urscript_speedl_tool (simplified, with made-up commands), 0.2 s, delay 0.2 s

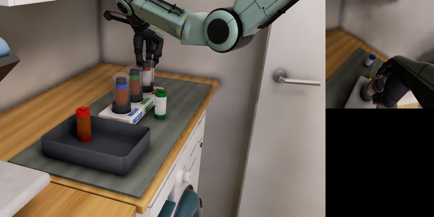R -46 330 1129, 0 100 1, 49 -1 87, 46, tips 15 21 148, 32 86 150, 7 87 150, -14 52 67. Camera 474, 2 41 91, 100 -4 0

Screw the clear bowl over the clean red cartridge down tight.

speedl(in_tool([-0.002, 0.000, -0.003, 0.00, 0.00, 0.00]), a=5)
rq_move(148)
set_thumb([-0.001, -0.011, 0.000])
set_index([0.000, 0.006, -0.004])
set_middle([0.001, 0.011, 0.001])
set_ring([0.000, 0.000, 0.000])
